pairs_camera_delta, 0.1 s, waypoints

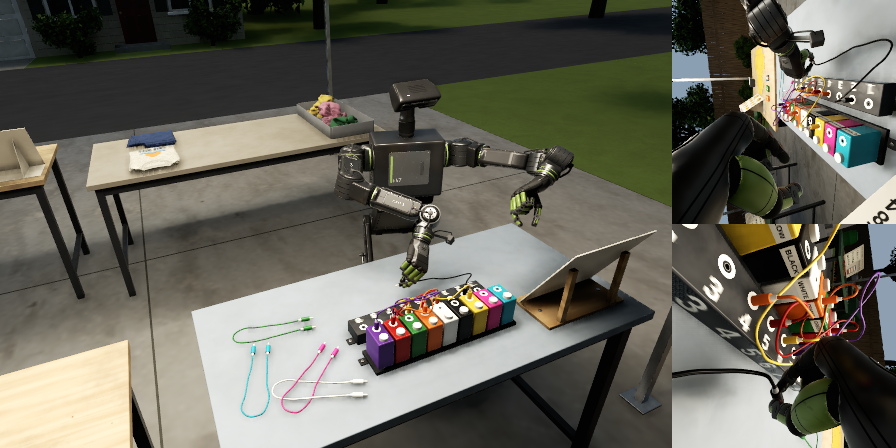R 216 182 1422, -55 76 36, 10 49 -87, 1, tips 15 36 124, 16 60 125, 7 44 64, -10 43 57, -22 42 51. L 558 -5 1317, -3 96 -28, 100 0 -8, 13, tips 15 -27 124, 15 -67 125, 6 -44 74, -10 -40 66, -22 -39 60. Base. Camera 935, -4 -87 -49

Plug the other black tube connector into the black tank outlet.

R: position x=+10 y=-11 z=-9 rotation rx=+0.6 ry=+6.4 rz=-6.3 grip=-1 thumb thumb_x=+1 thumb_y=+4 thumb_z=-2 index index_x=+1 index_y=-5 index_z=-1 middle middle_x=+0 middle_y=+0 middle_z=+0 ring ring_x=+0 ring_y=+0 ring_z=+0 little little_x=+0 little_y=+0 little_z=+0 | L: position x=+1 y=-1 z=+0 rotation rx=-0.2 ry=+0.0 rz=+0.0 grip=+1 thumb thumb_x=+0 thumb_y=+0 thumb_z=-1 index index_x=+0 index_y=+0 index_z=+0 middle middle_x=+0 middle_y=+0 middle_z=+0 ring ring_x=+0 ring_y=+0 ring_z=+0 little little_x=+0 little_y=+0 little_z=-1 | base forward=+0 left=+0 turn_left=+0.0
